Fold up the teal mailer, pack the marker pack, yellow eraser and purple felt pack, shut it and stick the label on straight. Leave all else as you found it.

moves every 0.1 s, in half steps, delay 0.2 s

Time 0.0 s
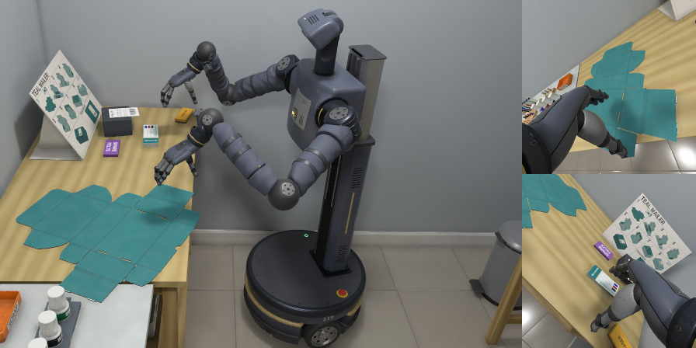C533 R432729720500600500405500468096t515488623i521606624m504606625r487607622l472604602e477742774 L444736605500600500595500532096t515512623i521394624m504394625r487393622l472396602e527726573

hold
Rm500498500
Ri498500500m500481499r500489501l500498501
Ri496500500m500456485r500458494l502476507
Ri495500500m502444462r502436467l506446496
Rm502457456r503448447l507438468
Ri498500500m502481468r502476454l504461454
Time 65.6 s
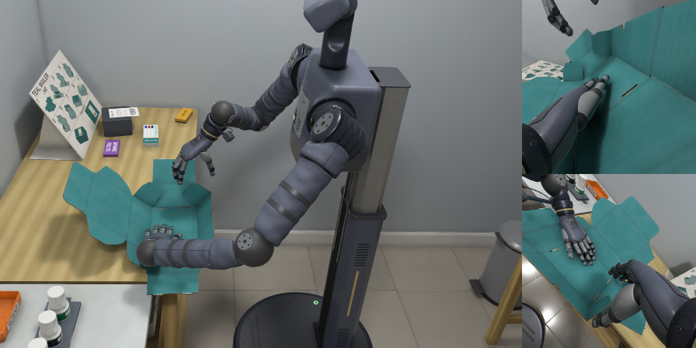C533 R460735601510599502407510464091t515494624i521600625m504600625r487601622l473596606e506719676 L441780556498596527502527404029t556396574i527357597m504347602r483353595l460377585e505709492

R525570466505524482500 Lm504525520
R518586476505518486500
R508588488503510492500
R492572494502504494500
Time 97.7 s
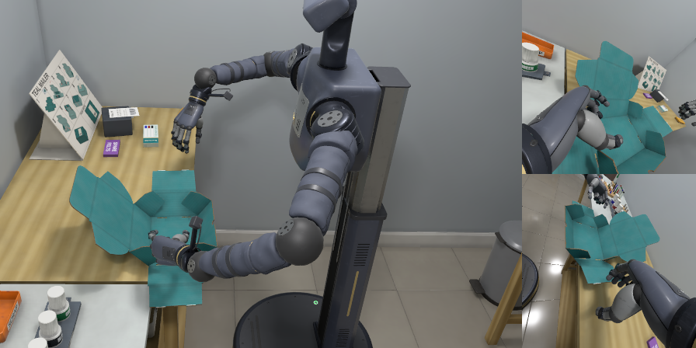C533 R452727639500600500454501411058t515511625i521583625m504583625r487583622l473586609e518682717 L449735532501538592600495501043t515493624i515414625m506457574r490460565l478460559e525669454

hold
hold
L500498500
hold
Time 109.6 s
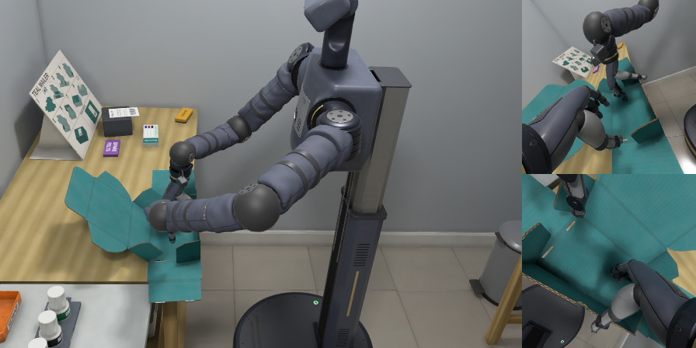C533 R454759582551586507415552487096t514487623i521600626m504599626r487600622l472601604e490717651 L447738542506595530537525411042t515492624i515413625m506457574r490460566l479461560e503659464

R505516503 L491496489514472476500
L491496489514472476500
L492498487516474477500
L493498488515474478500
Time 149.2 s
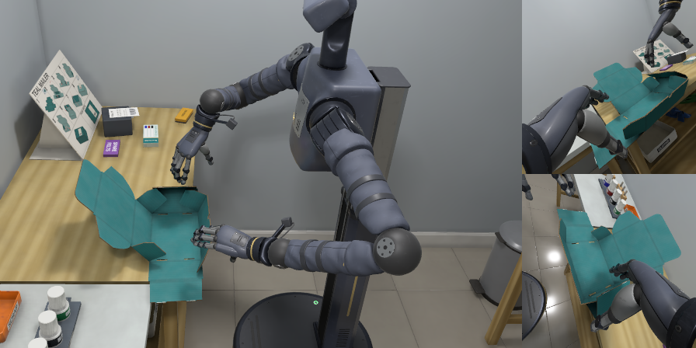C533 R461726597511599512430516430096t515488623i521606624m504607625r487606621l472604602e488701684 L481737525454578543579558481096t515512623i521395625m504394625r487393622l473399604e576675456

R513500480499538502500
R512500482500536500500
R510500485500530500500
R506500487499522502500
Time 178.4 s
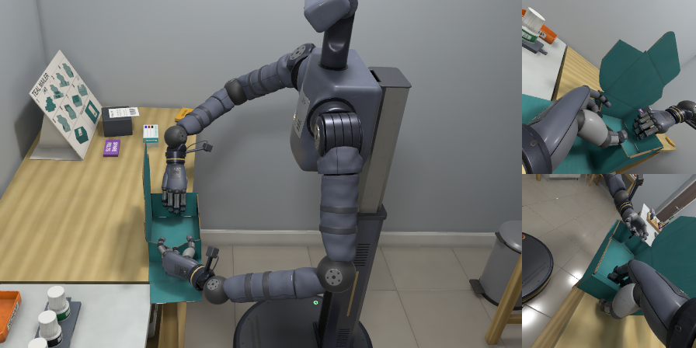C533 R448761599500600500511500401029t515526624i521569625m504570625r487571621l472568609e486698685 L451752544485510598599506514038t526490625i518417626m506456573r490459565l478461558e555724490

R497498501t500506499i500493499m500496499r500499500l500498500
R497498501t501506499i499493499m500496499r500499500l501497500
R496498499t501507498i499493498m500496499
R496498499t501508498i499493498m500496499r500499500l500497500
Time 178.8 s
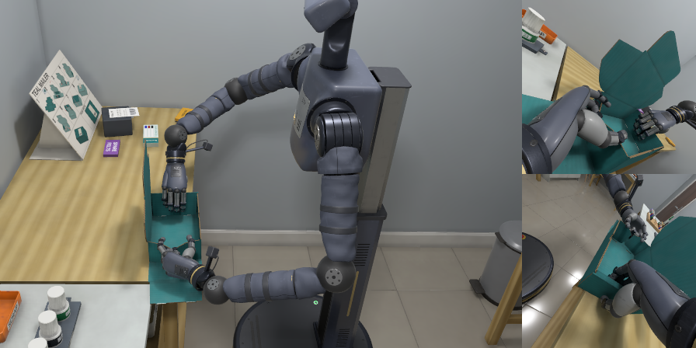C533 R448760599500600500511500401018t515533622i521565625m504566624r487570621l472565609e486698686 L451752544485510598599506514038t526490625i518417626m506457573r490459565l478461558e555724490

R497498498t501508497i500493498m500496499r500498500
R498496499t500509498i500493499m500497500l500498500
Rt500510497i500494499m500497500r500498500
R497498498t501511497i500494499m500497500r500498500l500498500
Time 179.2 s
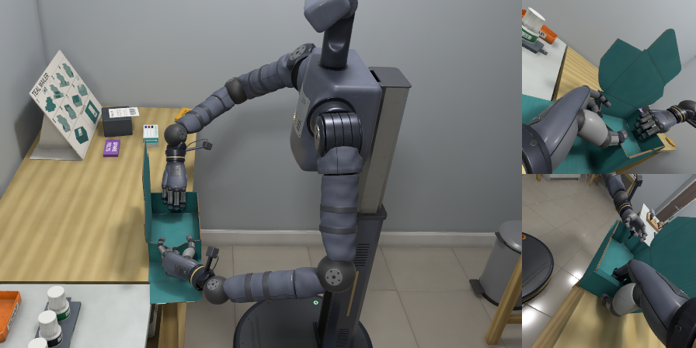C533 R447760599500600500511500401010t516536622i520560624m504562624r487569621l472562609e486697686 L451752544485510598599506514038t526490625i518417626m506457573r490459565l478461558e555724490

R498498496t501513496i500492498m500496500l500497500
R498498496t501514495i500491497m500496499r500498500
Rt501516494i500490497m500495499r500498500l501499500
R497500498t501518493r500498499l501498500
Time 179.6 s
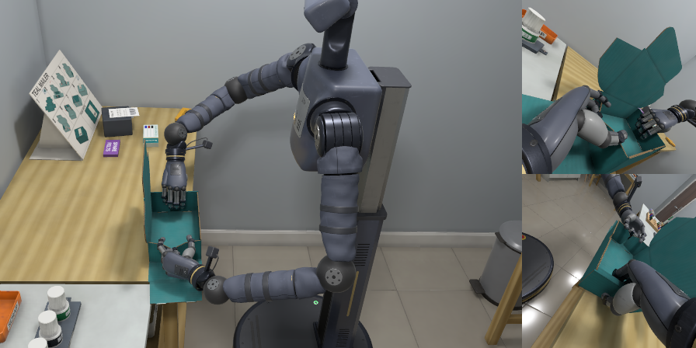C533 R447759600500600500511500401006t516538622i521558624m504559624r487566621l472560609e486697686 L451752544485510598599506514038t526490625i518417626m506457573r490459565l478461558e555724490

Rt501519492i499489496m500495498r500497499
Rt502521492i499488496m500494498
Rt502522490i499487495m500493497
Rt502523490l500497499
Rt502524489i498486494m501492497r500499500
Rt502525488
R497504498
R497514498
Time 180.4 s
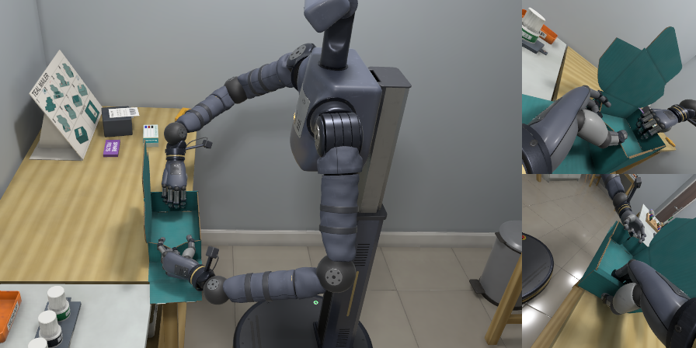C533 R447759599500600500511500401004t516538623i522556625m504558625r487562620l472559609e486697686 L451752544485510598599506514038t526490625i518417626m506457573r490459565l478461558e555724490

R497528498
R498534496
R498534496
R498536496i500486494r500499500
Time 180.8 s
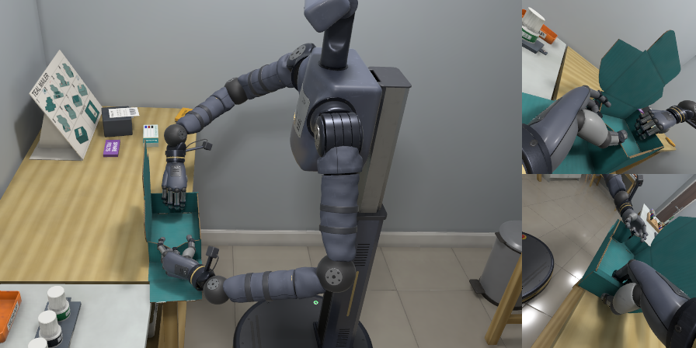C533 R447761600500600500511500401004t515538623i520556625m505557625r487561620l472558609e486698686 L451752544485510598599506514038t526490625i518417626m506457573r490459565l478461558e555724490

R498532499
R498522499
R498514499
R498512499
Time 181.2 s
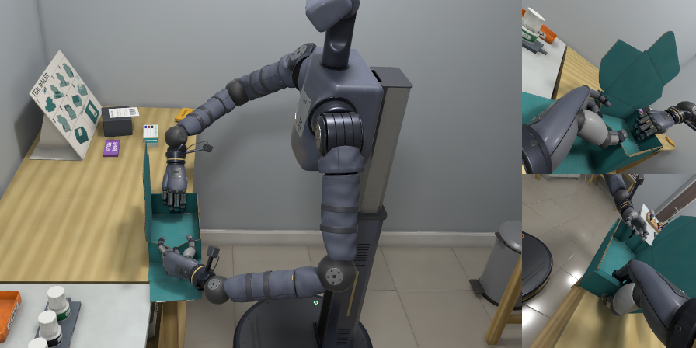C533 R447762599499600499511499401004t515537623i520555624m505556624r487561620l472557609e487698685 L452752544485510598599507514037t526488625i518416625m506457573r490459565l478461558e555724490

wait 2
Rt501514496i500493498m500497499
Rt500499500i500499500m500499500l500499500
Rt500499500i500501500m500501500r500502500l500502500
Rt500498500i500503500m500503500r500503500
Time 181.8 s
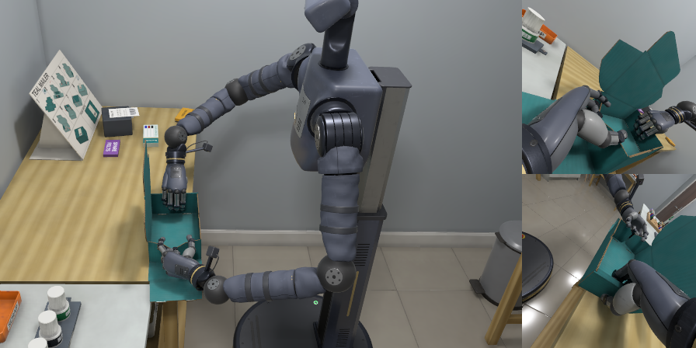C533 R447761599499600499511499401005t515536623i521555624m505556624r487560620l472557609e487698686 L452752544485510598599507514037t526489625i518416626m506457573r490459565l478461558e555724490

Rt500498500i500504500m500505500r500505500l500505500
Rt500492500i500510500m500508500r500509501l501509500
Rt500484500i500515500m500515500r500511501l500513501
Rt500487501i500518500m500510501
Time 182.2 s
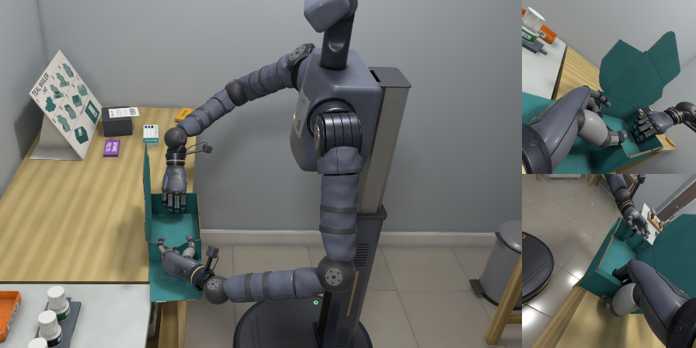C533 R448763599500600500511500401012t515533623i521559625m505560624r487564620l472561609e487699685 L451752544485510598599506514038t526489625i518417626m506457573r490459565l478461558e555724490

Rt500493501i500511501m499511501l499510500
Ri500503501m499507501
hold
Ri500498500m500501500
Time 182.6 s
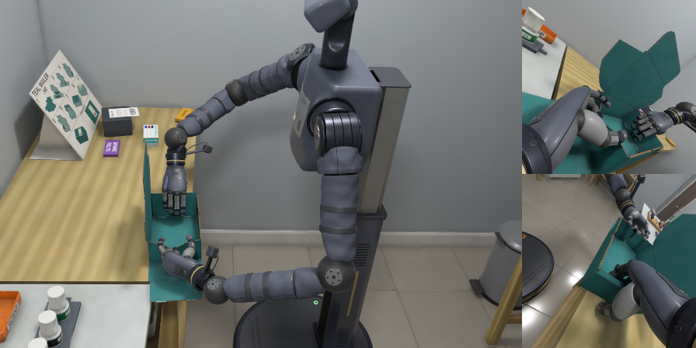C533 R448763599500600500511500401041t515519624i521577625m504574625r487574621l472574610e487699685 L451752544485510598599506514038t526489625i518417626m506457573r490459565l478461558e555724490

R496496499m500498500
R493482503504500501500i500498500m500497500
R491468503507500500500m500497500
R492462504507500500500
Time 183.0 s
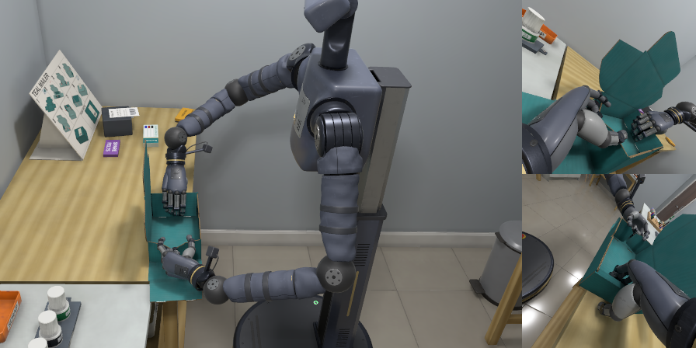C533 R448762599500600500511500401041t515520624i521575626m504576625r487575621l472577609e487699685 L451752544485510598599506514038t526489625i518417626m506457573r490459565l478461558e555724490

R494456501512500501500
R495444497519500501500
R495440497522500500500e466460489
R496444502521500502500
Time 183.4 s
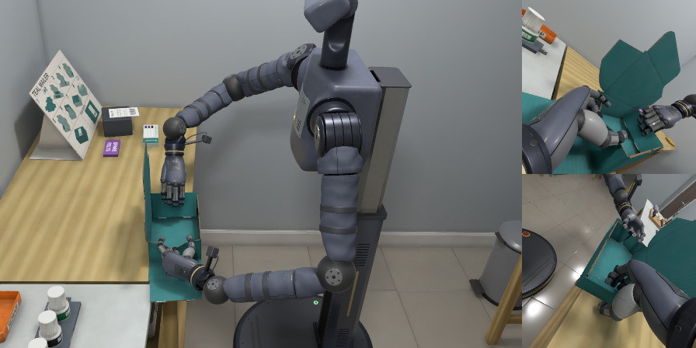C533 R447753600499600508511508401040t515520624i521574626m504575626r487575621l472577609e484695686 L451752544485510598599506514038t526489625i518417626m506457573r490459565l478461558e555724490

R495460511514500500500
R495482521507500500500
R494496523
hold
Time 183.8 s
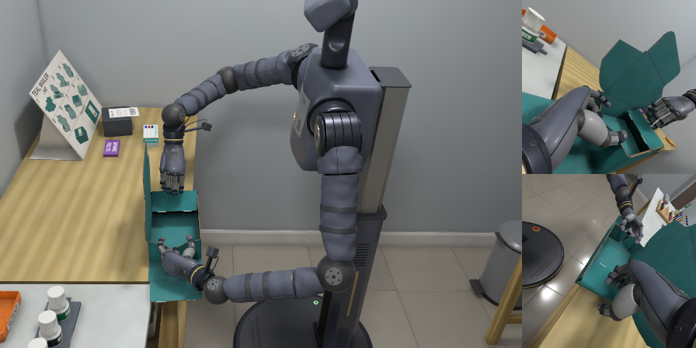C533 R446742602498598520510520403039t515520624i521574626m504574626r487575621l472577609e479687685 L451752544485510598599507514038t526489625i518417626m506457573r490459565l478461558e555724490

hold
R497502498
hold
hold
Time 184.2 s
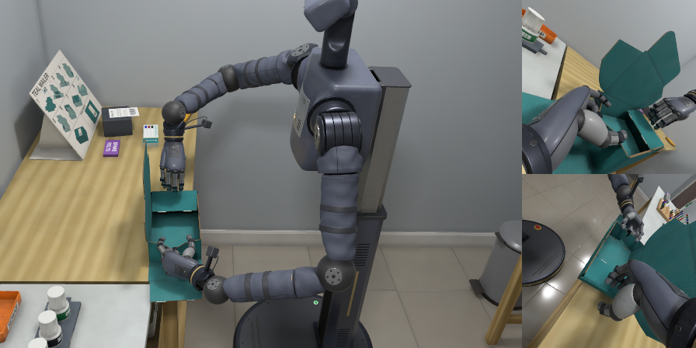C533 R446742605497598521510521403039t515520624i521574626m504574626r487575621l472577609e479686687 L451752544485510598599506514038t526489625i518417626m506457573r490459565l478461558e555724490

R493506496491500499500t500496500i500504500m500504500r500504500l500504500
R490510491482500498500t500491500i500509500m500509500r500509500l500509500
R487516487476500496500
R486520485472500495500
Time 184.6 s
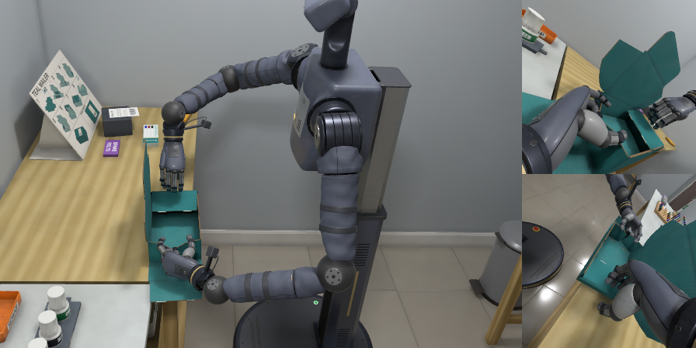C533 R445742604498599516511516402043t515518624i521575626m504576626r487576621l472579609e480687687 L451752544485510598599506514038t526489625i518417626m506457573r490459565l478461558e555724490

R486526485468500498500
R488532485468500498500
R491536484471500497500
R492534480473500497500
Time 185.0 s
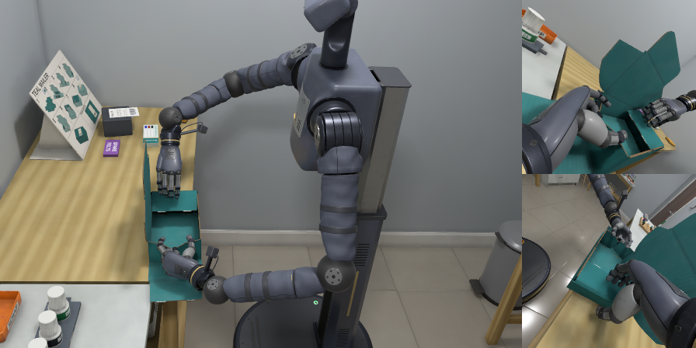C533 R443747600500600495511495401057t515511624i521582626m504583626r487583621l472586609e484692688 L451752544485510598599506514038t526489625i518417626m506457573r490459565l478461558e555724490

R495524475484500499500
R500514471
R501508481500500500500
hold
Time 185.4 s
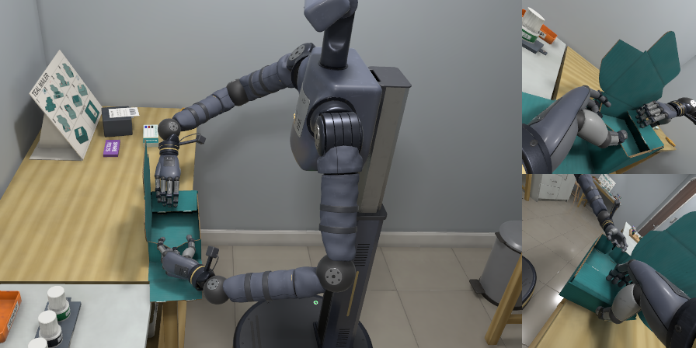C533 R443752595502598479511479403057t515511624i521582626m504583626r487583621l472586609e488699686 L451752544485510598599506514038t526489625i518417626m506457573r490459565l478461558e555724490

hold
R498502496t501504500
hold
Rt501505500
hold
Rt501506501
Rt501503501i500496500m500496500r500496500l500496500
R498512499507500500500t500502500m500495500r500495500l500495500
R498522499516500501500t500499500i500495500m500495500
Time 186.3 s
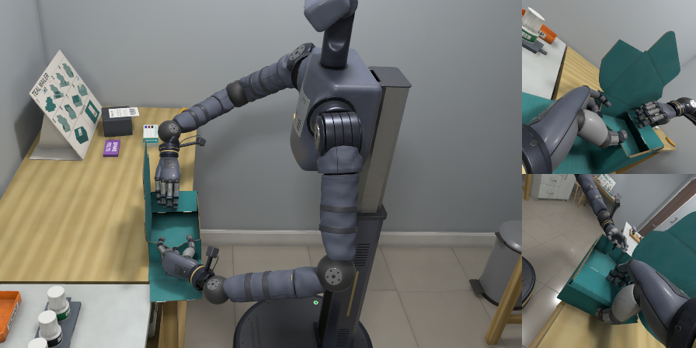C533 R443753594502598480511479403060t515508624i521582626m504583626r487583621l472586609e487699685 L451752544485510598599506514038t526489625i518417626m506457573r490459565l478461558e555724490

R497528501516500501500i500495500m500501500r500495500l500496500
R496528502514500500500i500494500m500502500r500495500l500496500
R497530505513500502500t500501500i500499500m500499500r500494500l500494500
R497528505513500502500t501508499i500497499m500496499
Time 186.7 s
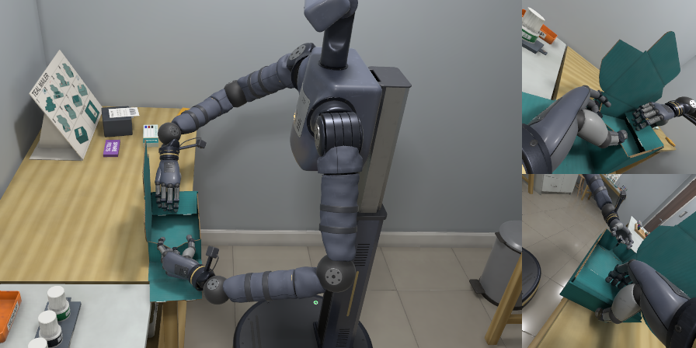C533 R443756594501599487511487401055t515508625i521577626m504579626r487578621l472580609e486699683 L451752544485510598599506514038t526489625i518417626m506457573r490459565l478461558e555724490

R497520505512500501500
R495510504512500501500t500508499i500496499m500496499l500497500
R495504504t500506500i500496500m500496500l500496500
R497502505t500505500i500495500m500496500l500496500
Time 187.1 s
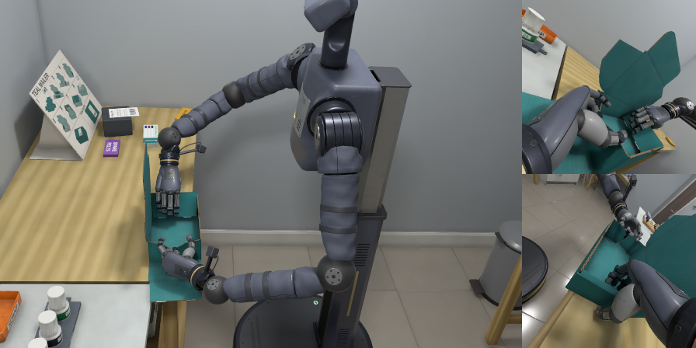C533 R443761595500600497511497401048t515513624i521574625m504577625r487573621l472575609e484699681 L451752544485510598599506514038t526489625i518417626m506457573r490459565l478461558e555724490

R497502508t500504500i500495500m500496500l500496500e498492506
R496500507t500504500i500494500m500496500l500496500
R496498507t500504500i500494499m500496500l500496500
R496498507t500504500i500494499m500496500l500497500
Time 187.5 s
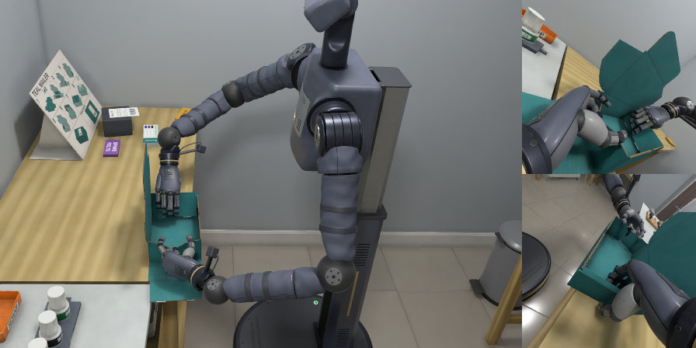C533 R443762597500600500511500401038t515519624i521572625m504573625r487572621l472570609e484698682 L451752544485510598599506514038t526489625i518417626m506457573r490459565l478461558e555723490

R497498505t500505499i500493499m500496500l500497500
R497500505t500505499i500493499m500496500r500499500l500497500
R497500505t500506499i500493499m500495500l500497500
R496500502t500506499i500493499m500495499l500497500
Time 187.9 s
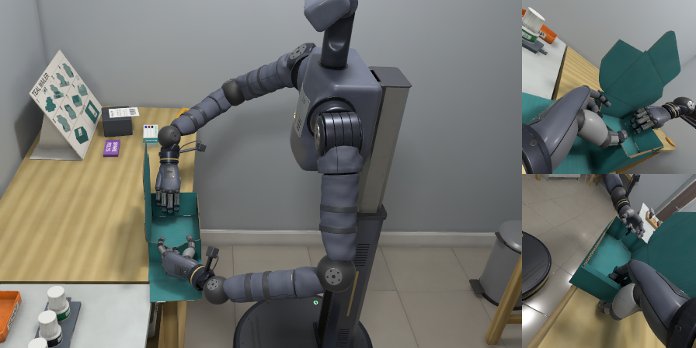C533 R443761598500600500511500401029t516524624i521567625m504569625r487572621l472566609e484697683 L451752544485510598599506514038t526489625i518417626m506457573r490459565l478461558e555723490

R497498501t500507499i500493499m500495499r500499500l500497500
Rt500507499i499492499m500496499r500499500l500497500
R497498501t500507498i499492498m500496499r500499500l500497500
R497496501t501507498i499492498m500496499r500499500l500497500
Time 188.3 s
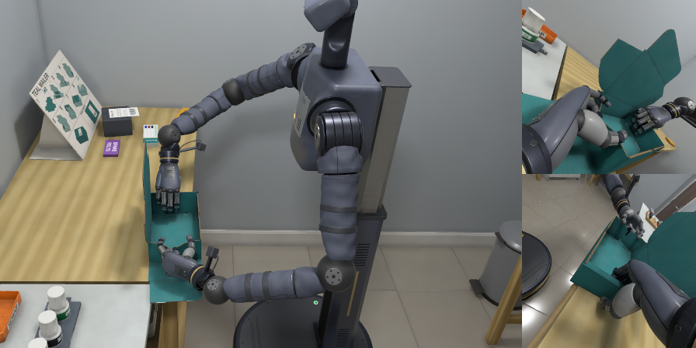C533 R443760599500600500511500401017t516531622i521562625m504563624r487571621l472562609e484697683 L451752544485510598599506514038t526489625i518417626m506457573r490459565l478461558e555723490

R496496499t501508498i500492498m500495500r500498500l500496500
R497498498t501508498i500493498m500496500
R497498498t501509498i500492498m500496500
R497496501t501511497i500491497m500496499r500498500
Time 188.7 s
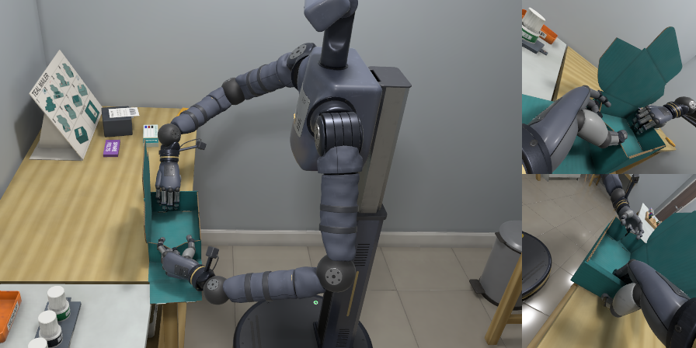C533 R443760599500600500511500401007t516537621i520557624m504559624r487570621l472559609e484697683 L451752543485510598599506514038t526489625i518417626m506457573r490459565l478461558e555723490

R497496501t501513496i500490497m500495499l501498499
Rt501515495i499488496m501494498r500498500l501497499
R497500501t501516494m501493498r500498500
Rt501518493i499486495m501493497r500498500l500498499
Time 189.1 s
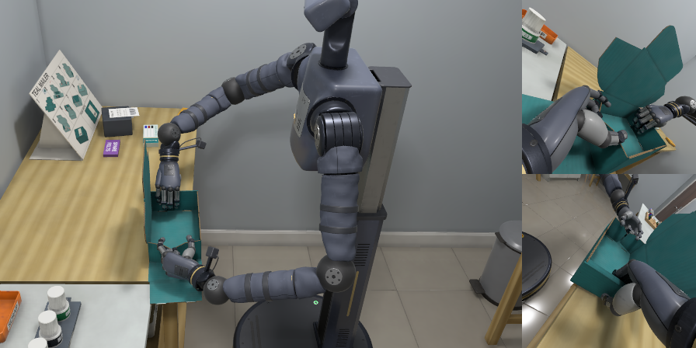C533 R443759599500600500512500401005t516537622i521556625m504557625r488568621l472558610e484696683 L451752543485510598599506514038t526489625i518417626m506457573r490459565l478461558e555723490

Rt502519493m500492497r500498500
Rt502520492i499485494r500497499
Rt502522491i498484494m500491496
Rt502523490i498483493m501490496r500498500
Rt502524489
Rt503525489i499482492m501489495r500499500
Rr500498500l501499500
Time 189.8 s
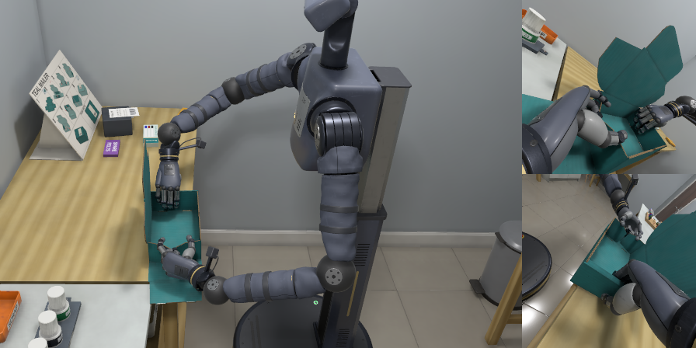C533 R443759598500600500512500401004t516537623i520555626m504556625r488563621l472558609e484696683 L451752543485510598599506514038t526489625i518417626m506457573r490459565l478461558e555723490

R496498499
R494494501
Rr500498500
hold
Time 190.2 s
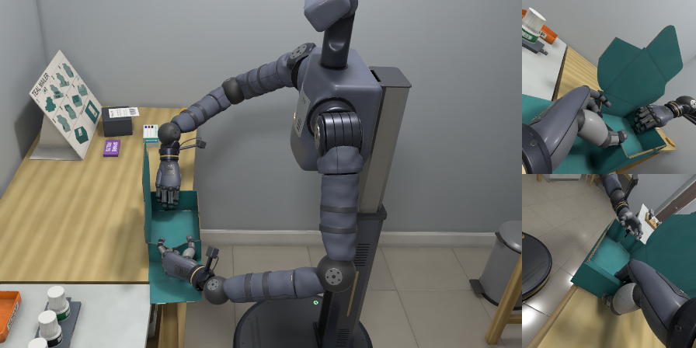C533 R443758598500600500512500401004t515537623i516555625m504556625r488561621l472558609e484696683 L451752543485510598599506514038t526489625i518417626m506457573r490459565l478461558e555723490

hold
Ri503481492r500498499l500498500
hold
hold
Rt501525488i496484493m500489494l499498499
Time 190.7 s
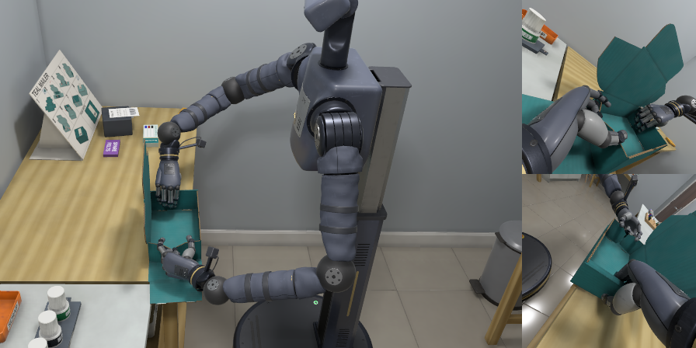C533 R443758598500600500512500401004t515537623i518555626m505556626r488559621l472558609e484696684 L451752543485510598599506514038t526489625i518417626m506457573r490459565l478461558e555723490

hold
hold
hold
R496512499t501525489i498482493l501498500
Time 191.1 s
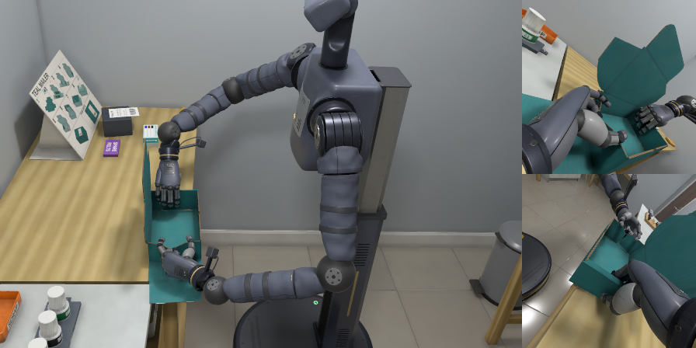C533 R443758598500600500512500401003t517537623i523555626m504556625r488558620l472558609e484696684 L451752543485510598599506514038t526489625i518417626m506457573r490459565l478461558e555723490

R496522499
R497526501
R498526499
R498526499
